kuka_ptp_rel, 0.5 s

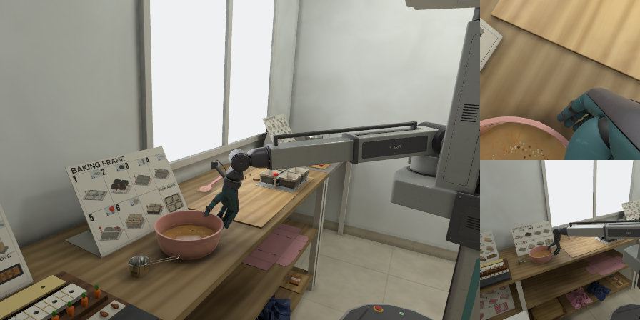R joints -53 84 280 0 -69 142, 558 676 72, 11 74 -66, 11 -67 -73, 66, tips 15 7 122, 21 88 123, 4 88 123, -12 89 120, -28 89 104. Torso joints 686. Base. Camera -222 1418 570, 64 -72 -25, -74 -67 4

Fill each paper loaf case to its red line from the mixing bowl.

PTP_REL {A1 -0.33, A2 -1.13, A3 6.9, A4 -0.09, A5 1.13, A6 0.36}
GRIP(66.2)
